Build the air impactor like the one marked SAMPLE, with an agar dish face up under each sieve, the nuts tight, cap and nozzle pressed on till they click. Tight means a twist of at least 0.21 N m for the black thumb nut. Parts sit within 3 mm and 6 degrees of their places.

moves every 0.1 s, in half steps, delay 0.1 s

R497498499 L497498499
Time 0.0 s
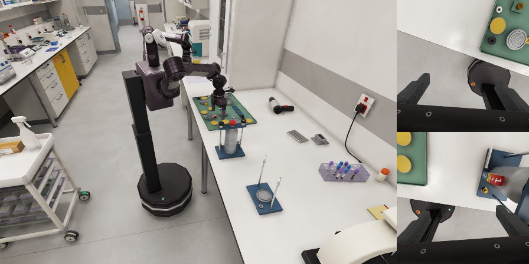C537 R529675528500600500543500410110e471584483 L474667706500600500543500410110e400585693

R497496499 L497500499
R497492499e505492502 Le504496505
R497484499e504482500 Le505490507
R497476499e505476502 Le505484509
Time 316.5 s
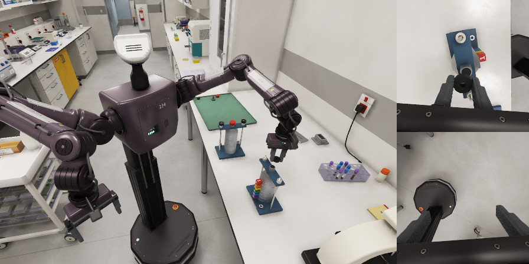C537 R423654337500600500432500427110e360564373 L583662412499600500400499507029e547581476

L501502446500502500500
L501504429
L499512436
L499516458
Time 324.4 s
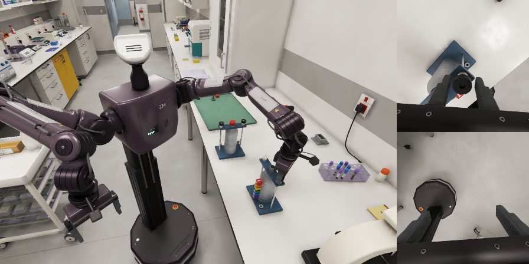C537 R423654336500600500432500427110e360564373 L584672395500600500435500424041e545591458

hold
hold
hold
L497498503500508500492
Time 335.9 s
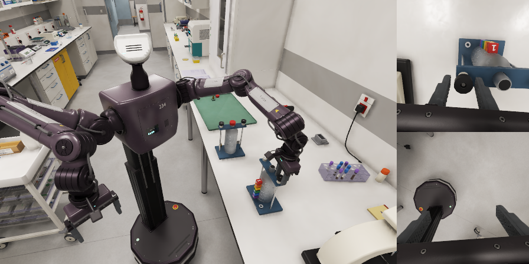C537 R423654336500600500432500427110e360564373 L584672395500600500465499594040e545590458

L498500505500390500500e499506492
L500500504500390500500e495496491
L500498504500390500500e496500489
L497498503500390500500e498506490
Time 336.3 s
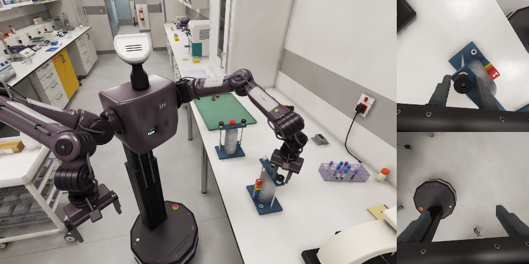C537 R423654336500600500432500427110e360564373 L584672395500600500407500537040e545590459

L497500503500392500500e498506490
L498500505500392500500e499504492
L498500505500390500500e498504490
L500498504500398500500e496500489
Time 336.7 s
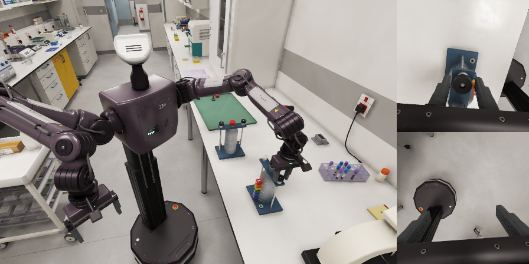C537 R423654336500600500432500427110e360564373 L584672395500600500410500456040e545590459

L500498504500436500500
L497498503500478500500
hold
L499500503500500500483
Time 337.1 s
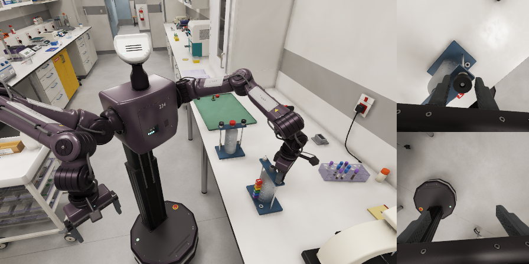C537 R423654336500600500432500427110e360564373 L584672395500600500434500425040e545590459

hold
hold
hold
hold
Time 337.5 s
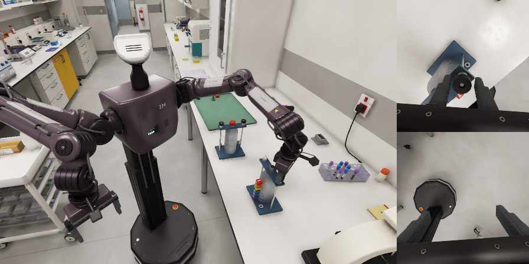C537 R423654336500600500432500427110e360564373 L584672395500600501434500425029e545590458

L497498503
L497498503498508501500
L497498503498548501492
L497498503498588501500e489484489
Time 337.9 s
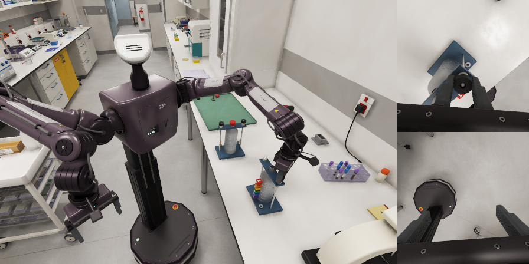C537 R423654336500600500432500427110e360564373 L584672395500600500432500426029e545590458

L497498503498606501500
L497498503500610500500
L497498503500610500500e492494490
L497498503498610501500e498504490
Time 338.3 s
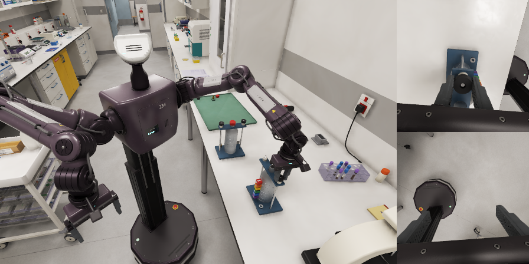C537 R423654336500600500432500427110e360564373 L584672395500600500400500492029e543586458

L500498504498610501500e499506492
L500498504498608501500e499506492
L500498504500608500500e498504490
L499498503500610500500e498506490
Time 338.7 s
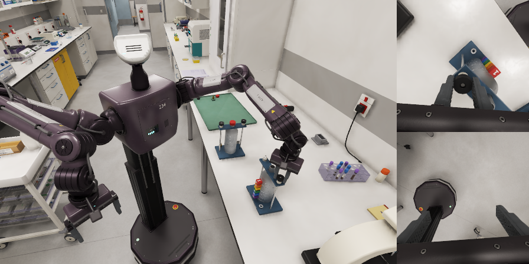C537 R423654336500600500432500427110e360564373 L584673395500600500427500568029e543586458

L499498503498610501500
L499498503498610501500e496502491
L499498503500610500500e499508492
L499498503500610500500e501510491
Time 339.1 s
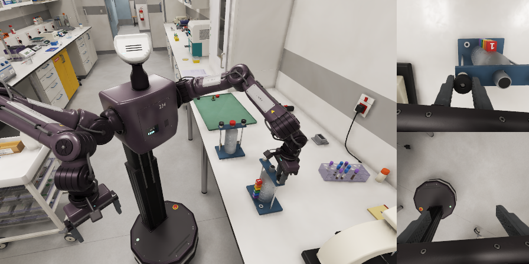C537 R423654336500600500432500427110e360564373 L584673395500600500513500599029e543586458

L501498502498610501500e499506492
L501498502498610501500e497502493
L499496503498610501500e497502493
L498496501498610501500e498504494
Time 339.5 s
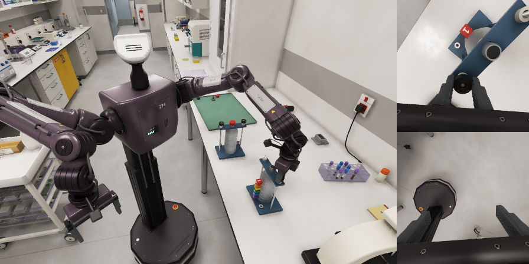C537 R423654336500600500432500427110e360564373 L584673396500600501582500557029e543586458

L498496501498610501500e500506494
L498496501498610501500e500504494
L498496501498610501500e500506494
L498496501499602503500
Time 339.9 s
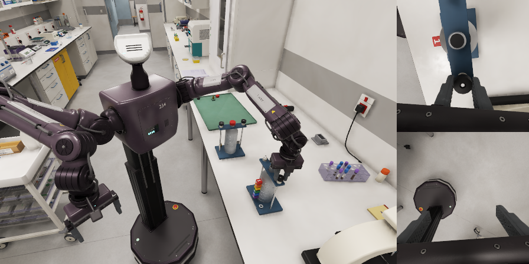C537 R424654336500600500432500427110e360563373 L584673396500600501599500488029e543586458

L498496501499564503500
hold
L498496501498504501500
hold
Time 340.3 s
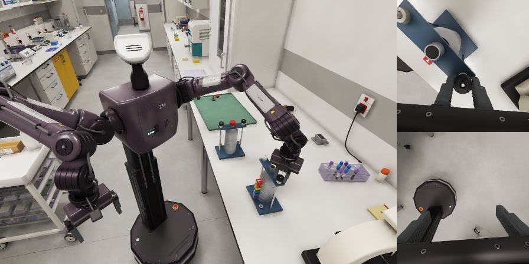C537 R423654336500600500432500427110e360564373 L584673396500600501581500442029e542585457

hold
L498496501498498501511
hold
hold
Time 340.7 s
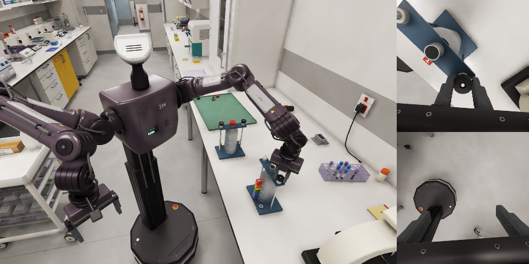C537 R423654336500600500432500427110e360564373 L584673395500600500581500441036e542585458

hold
L498500505500492500500
L498500505500452500500
L500500504500412500500
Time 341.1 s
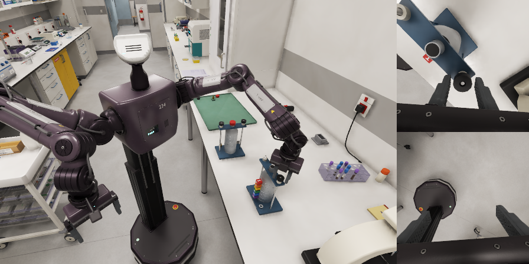C537 R423654336500600500432500427110e360564373 L584672395500600500589500455040e543586458

L500500504500394500500
L500500504500390500500
L500500504500390500500
L498498505500390500500e502514489
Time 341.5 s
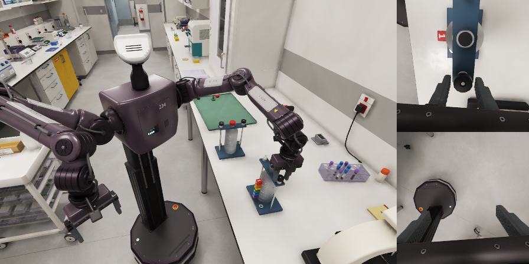C537 R423654336500600500432500427110e360564373 L584672395500600500597500525040e545590459

L497498503501390502500e496504489
L497498503500390500500e496500489
L497498503502390499500e495500491
L500498504502392499500e494500490
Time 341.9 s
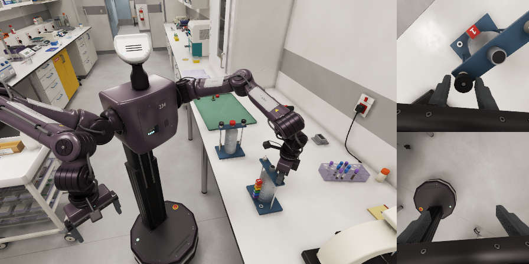C537 R423654336500600500432500427110e360564373 L584672395499600500537500593040e545590458

L500500504500392500500e496502491
L499500503500390500500e498506494
L500500504500390500500e499506492
L498500505500390500500e499504492
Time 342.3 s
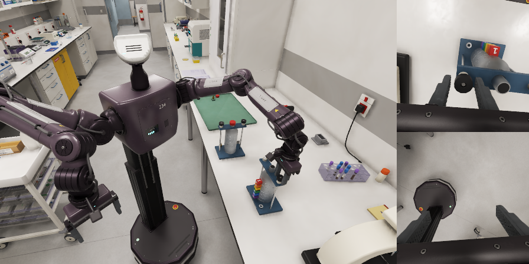C537 R423654336500600500432500427110e360564373 L584672395499600500456500590040e545590458

L498498505502390499500e496502491
L499498503502390499500e495504493
L499500503500390500500e497506493
L497500503500390500500e497504493
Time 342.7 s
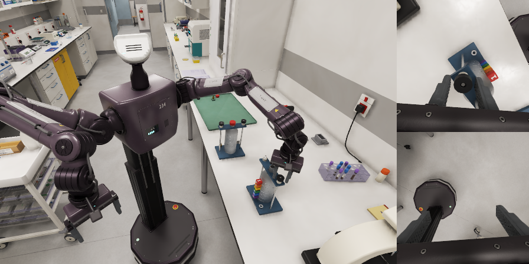C537 R423654336500600501432500427110e360564373 L584672395500600500404499527040e545591458

L500498504500392500500e496500491
L500498504500392500500
L498500505500390500500e499506492
L498500505500396500500e496500491
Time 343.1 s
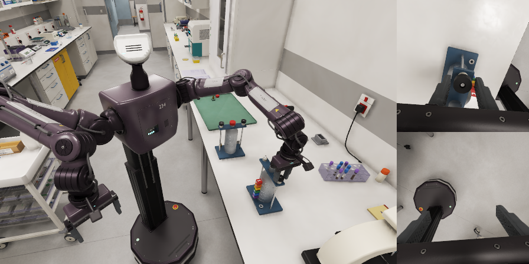C537 R423654336500600500432500427110e360564373 L584673395500600500415500447040e545591459

L497498503500436500500
L497498503500478500500
hold
L500498504500502500483
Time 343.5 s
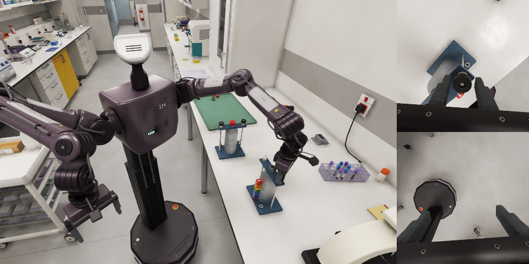C537 R423654336500600500432500427110e360564373 L584672395500600500434500425040e545591459

L500500504
hold
hold
hold
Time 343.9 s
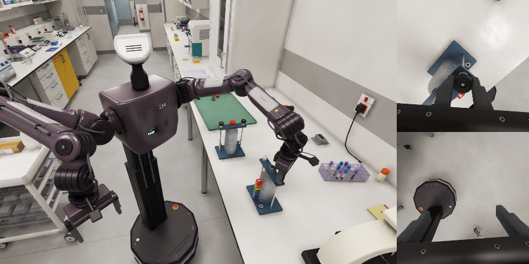C537 R423654336500600500432500427110e360564373 L584672395500600501433500426029e545591458

hold
L497498503498506501493
L497498503498546501504
L497498503498588501500
L497498503498606501500e487480488
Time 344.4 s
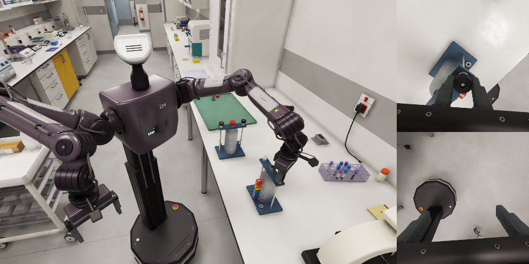C537 R423654336500600500432500427110e360564373 L584672395500600501417500444029e545589458

L497498503498608501500
L499498503498610501500e492490490
L499498503499610503500e496502491
L499498503499610503500e498506490
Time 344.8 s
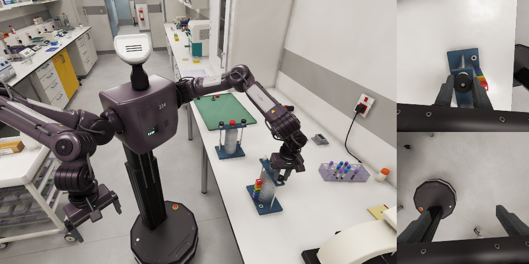C537 R423654336500600500432500427110e360564373 L584672395500600500403500523029e543586458

L499498503498610501500e500506494
L499498503500610500500e497506493
L499498503500610500500e496504491
L499498503498610501500e499504492
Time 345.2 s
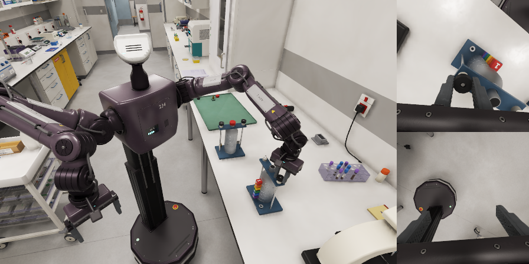C537 R423654336500600501432500427110e360564373 L584672395500600500443500582029e543586458

L499498503498610501500e499504492
L499498503498610501500e499506492
L499498503498610501500e498502494
L499498503498610501500e497502493
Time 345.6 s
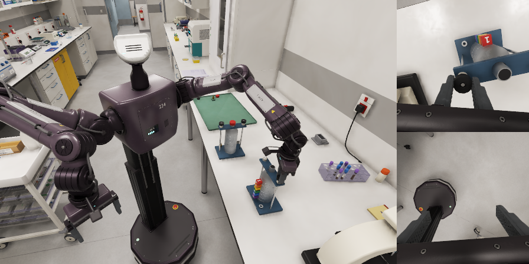C537 R423654336500600500432500427110e360564373 L584673395500600500534500594029e543586458

L499498503498610501500e499504492
L499498503498610501500e501508491
L499498503498608501500e500504494
L499498503498610501500e499504492
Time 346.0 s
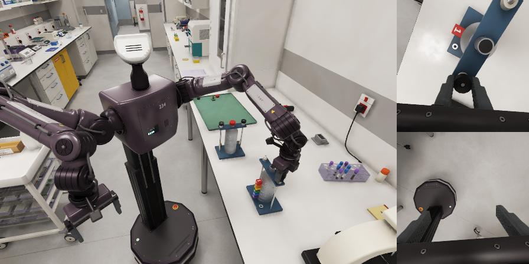C537 R423654336500600500432500427110e360564373 L584673395500600501592500538029e543586458

L498496501499610503500e498508490
L498496501499610503500e498508490
L498496501499602503500e498508490
L498496501499564503500
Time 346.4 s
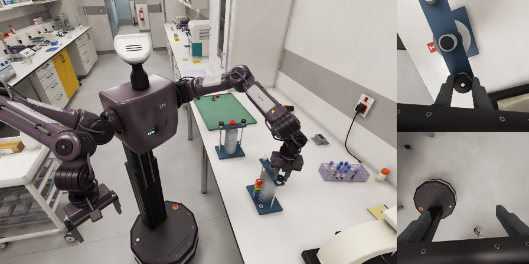C537 R423654336500600500432500427110e360564373 L584673395500600501594500467029e543586458

hold
hold
hold
L498496501498500501512
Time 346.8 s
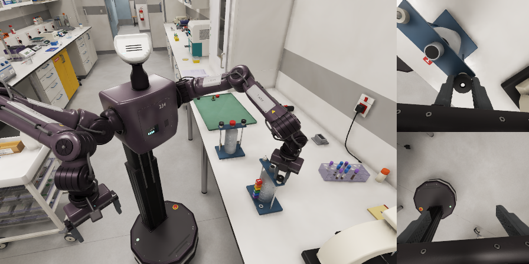C537 R423654336500600500432500427110e360564373 L584673395500600501581501441029e543586458

hold
hold
hold
hold
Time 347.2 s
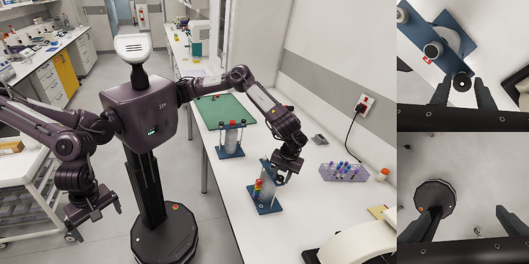C537 R423654336500600500432500427110e360564373 L584672395500600500581500441041e543586458

L498500505
L498500507500474500500
L498500505500430500500
L500500504500400500500
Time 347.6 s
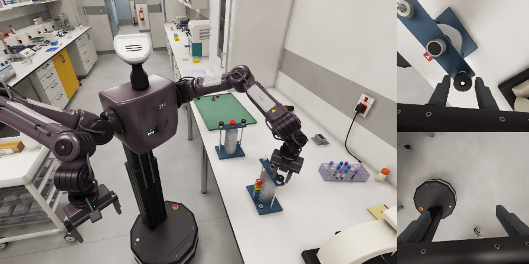C537 R423654336500600500432500427110e360564373 L584672395500600500593500463041e544587458

L500500504500390500500
L500500504502390499500e502518493
L500498504502390499500e498510488
L497498503500390500500e496502491
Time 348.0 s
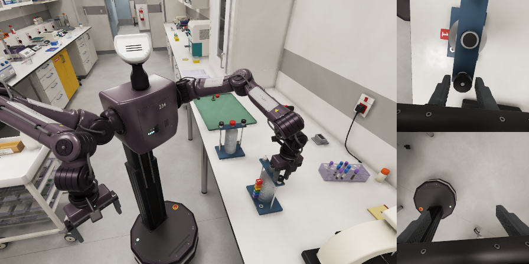C537 R423654336500600500432500427110e360564373 L584672395500600501590500544041e545591458

L497500503500392500500e495498491
L499498503500392500500
L499498503500390500500e499508492
L500500504500390500500e497502493
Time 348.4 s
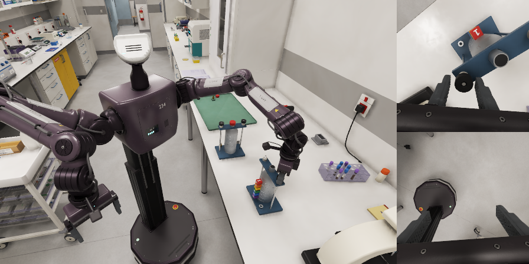C537 R423654336500600500432500427110e360564373 L584672395499600500527500596041e545591458

L500498504500390500500e495496491
L498498505500390500500
L497498503500390500500e499508492
L498502505502390499500e496502489
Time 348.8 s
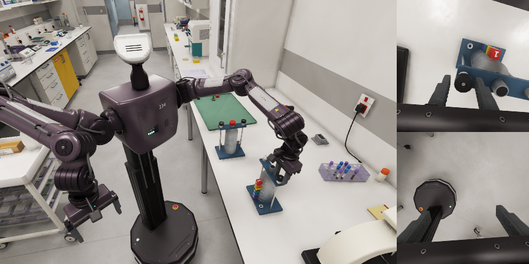C537 R423654336500600500432500427110e360564373 L584672395499600500447500585041e545591459

L500498504502390499500e495500491
L499498503500390500500e496504491
L499500503500390500500e497506493
L498500505500390500500e499504492
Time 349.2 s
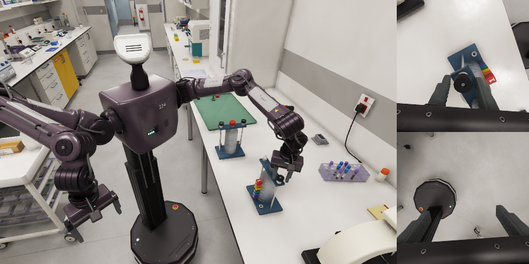C537 R423654336500600501432500427110e360564373 L584672395500600500404500527041e545590458

L498500505500390500500e498504490
L500498504500416500500
L499498503500460500500
hold
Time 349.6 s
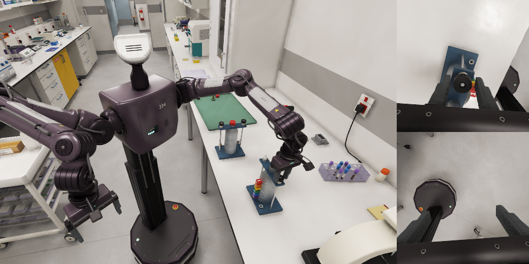C537 R423654336500600500432500427110e360564373 L584672395500600500409500459041e545591458

hold
L498500505500502500482
hold
L500498504
hold
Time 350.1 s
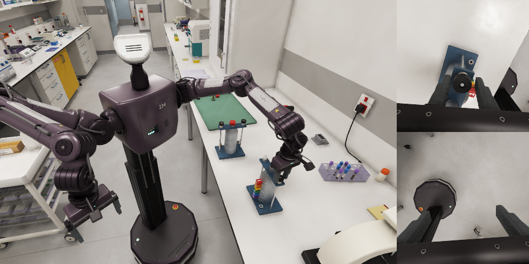C537 R423654336500600500432500427110e360564373 L584672395500600501409500459038e545591458

hold
hold
L497498503500524500500e493494492
L497498503498566501493
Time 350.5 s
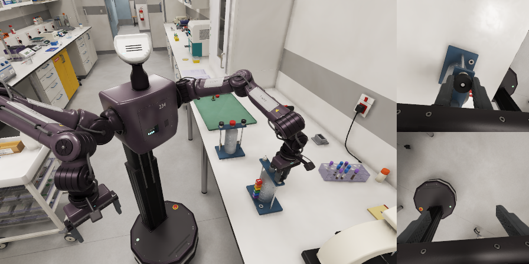C537 R423654336500600500432500427110e360564373 L584672395500600501408500461029e545590458

L497498503498596501504
L497498503498604501500
L499498503498604501500
L500498504498606501500
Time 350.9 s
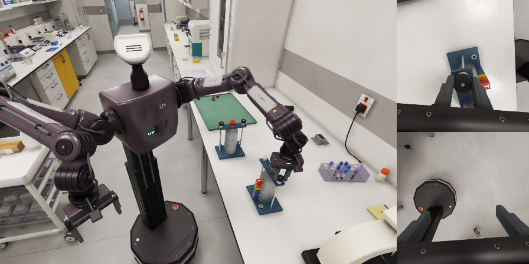C537 R423654336500600500432500427110e360564373 L584672395500600500405500531029e543587458

L500498504498606501500e496498491
L499498503500606500500e499508492
L499498503500606500500e499508492
L499498503500604500500
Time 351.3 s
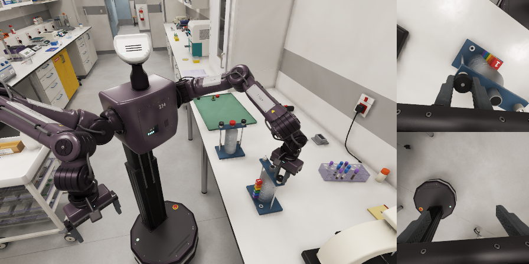C537 R423654336500600500432500427110e360564373 L584672395500600500457500590029e543586458

L499498503498604501500e497500493
L499498503498606501500e501508491
L499498503498606501500e501508491
L499498503498606501500e500508489
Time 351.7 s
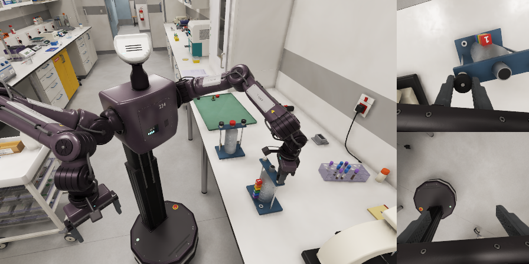C537 R423654336500600500432500427110e360564373 L584672395500600500534500594029e543586458

L499498503498606501500e499506492
L499498503498606501500e499504492
L498498501498606501500e499504492
L498498501498606501500e498504490
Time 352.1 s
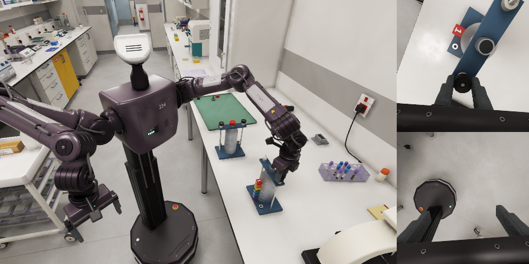C537 R423654336500600500432500427110e360564373 L584672396500600501587500549029e543586458

L498498501499608503500e496504491
L498498501498608501500e499506492
L499498503498594501500
L500498506500570500490e497502493
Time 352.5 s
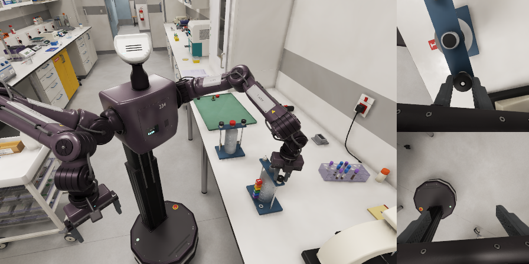C537 R423654336500600501432500427110e360564373 L584672395500600500596500472030e543586458

L500498504500546500500
L500498504500530500500
L500498504500520500500
hold
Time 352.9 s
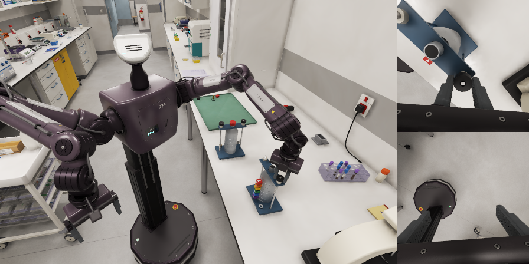C537 R423654336500600500432500427110e360564373 L584672395500600501577500437029e542585458

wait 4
L500498504500502500511
hold
hold
hold
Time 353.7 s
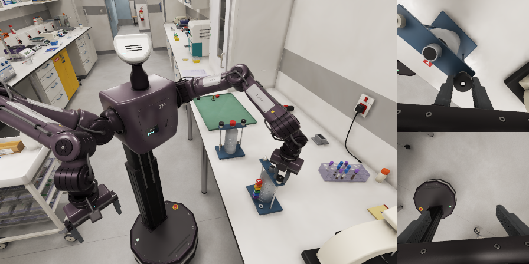C537 R423654336500600500432500427110e360564373 L584672395500600501576501435029e542585458

hold
hold
hold
L498490505
L497478508
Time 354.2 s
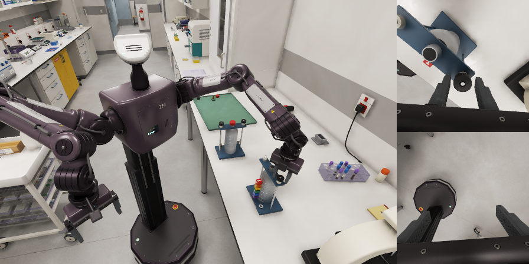C537 R423654336500600500432500427110e360564373 L584672395500600501576501434040e542584458

L495462521
L495454538
L494462556
L491476566
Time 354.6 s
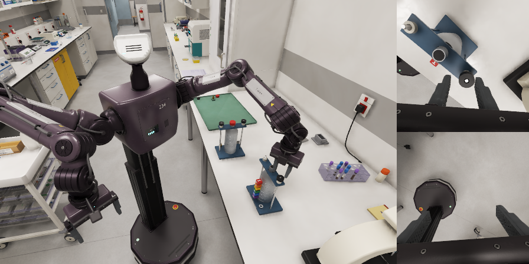C537 R423654336500600501432500427110e360564373 L583664400500600501576500434040e543578466

L493488554
L496496534e509504529
L498500516
hold
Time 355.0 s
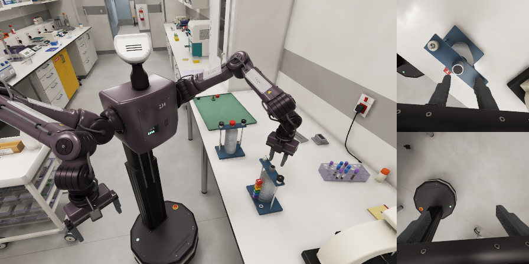C537 R423654337500600500432500427110e360564373 L582662410500600500576500434040e545577474

hold
hold
hold
B497503505
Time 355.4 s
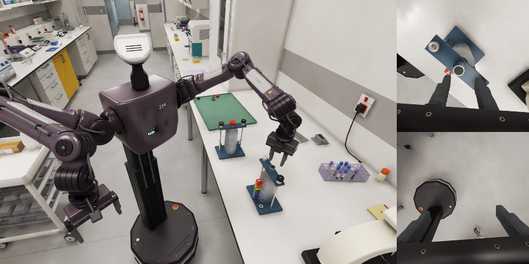C537 R423654336500600501432500427110e360564373 L582662410500600501575501434040e545577474

B493510515
B487517526
B482523536
B477529546
